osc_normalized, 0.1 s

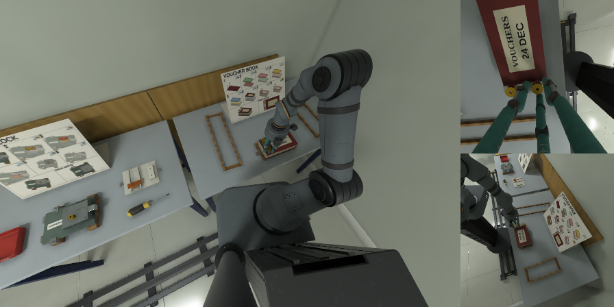R 393 -101 83, 0 -1 -100, -66 -75 1, 34. Base. Camera 4 161 808, 47 -6 -88, -13 -99 0

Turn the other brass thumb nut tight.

[0.000, 0.000, 0.000, 0.009, 0.006, 0.304, 0.48, 0.000, 0.000, 0.000]
